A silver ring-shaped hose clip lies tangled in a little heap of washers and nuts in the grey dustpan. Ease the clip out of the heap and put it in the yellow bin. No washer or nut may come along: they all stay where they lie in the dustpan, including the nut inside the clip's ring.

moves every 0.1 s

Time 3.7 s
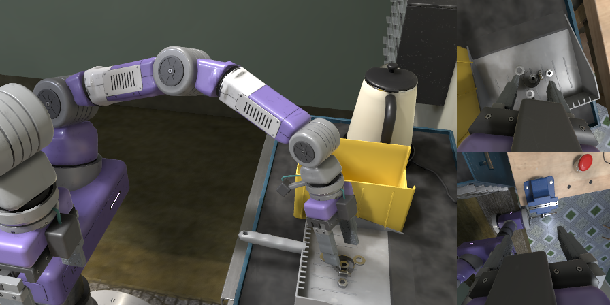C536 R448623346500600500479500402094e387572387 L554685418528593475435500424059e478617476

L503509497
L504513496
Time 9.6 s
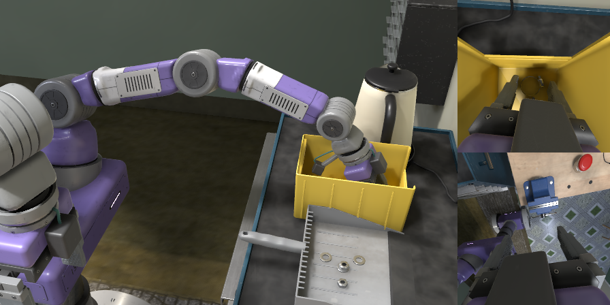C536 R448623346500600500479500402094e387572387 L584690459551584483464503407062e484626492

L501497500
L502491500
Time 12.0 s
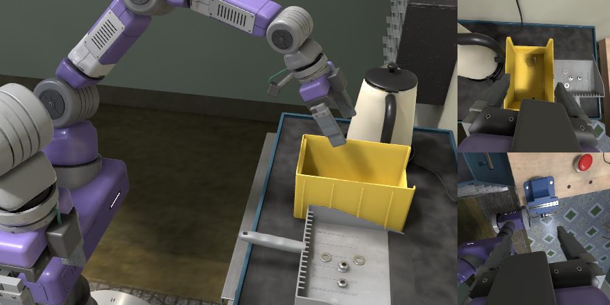C536 R448623346500600500479500402094e387572387 L559645465552584483464503407094e461587506

done
